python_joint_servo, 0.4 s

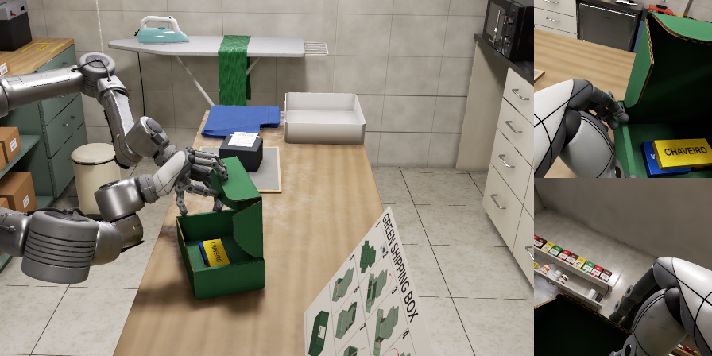R joints 77 54 -97 115 -33 -83 121, 702 -101 227, 92 10 -37, 37 0 93, 36, tips 11 4 134, 24 55 136, 6 56 135, -12 55 131. L joints 81 52 -93 115 30 -44 140, 666 4 88, 6 -68 -73, -97 -21 11, 70, tips 11 -6 133, 26 -93 135, 7 -93 135, -11 -95 132. Torso joints 663. Base. Camera 562 -1269 792, 19 88 -44, 98 -20 1
right.servo_j([1.341, 0.941, -1.685, 2.012, -0.578, -1.455, 2.104])
right.gripper.move(0.036)
right.move_thumb(0.011, 0.004, 0.134)
right.move_index(0.024, 0.055, 0.136)
right.move_middle(0.006, 0.056, 0.135)
right.move_ring(-0.012, 0.055, 0.131)
left.servo_j([1.410, 0.916, -1.625, 2.010, 0.523, -0.762, 2.445])
left.gripper.move(0.070)
left.move_thumb(0.011, -0.006, 0.133)
left.move_index(0.026, -0.093, 0.135)
left.move_middle(0.007, -0.093, 0.135)
left.move_ring(-0.011, -0.095, 0.132)
torso.move(0.663)
base.move(0.000, 0.000, 0.000)

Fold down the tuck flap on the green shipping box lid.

right.servo_j([1.385, 0.935, -1.670, 2.027, -0.323, -1.350, 2.040])
right.gripper.move(0.034)
right.move_index(0.024, 0.053, 0.135)
right.move_middle(0.005, 0.055, 0.134)
left.servo_j([1.382, 0.892, -1.633, 1.988, 0.482, -0.765, 2.445])
left.gripper.move(0.067)
left.move_thumb(0.012, -0.010, 0.134)
left.move_index(0.025, -0.093, 0.135)
